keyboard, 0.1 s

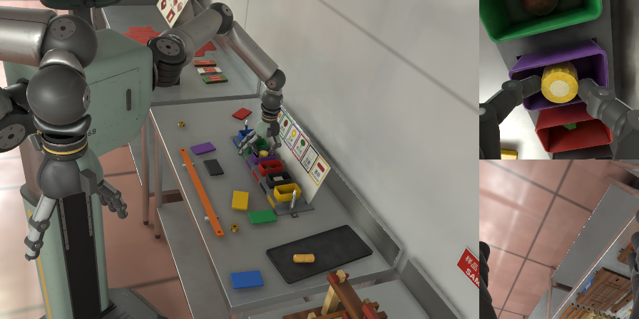R -201 552 553, 0 100 0, 63 0 77, 126, tips 0 -75 145, 23 74 147, 0 74 147, -23 74 147. L 208 1033 1510, 1 100 0, 100 -1 4, 30, tips 0 25 145, 23 -91 138, 0 -22 147, -23 -92 138. Base. Camera 1101, 6 58 81, 99 -11 0

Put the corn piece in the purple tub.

L> x14 thumb 0 1 1 middle 0 -2 1
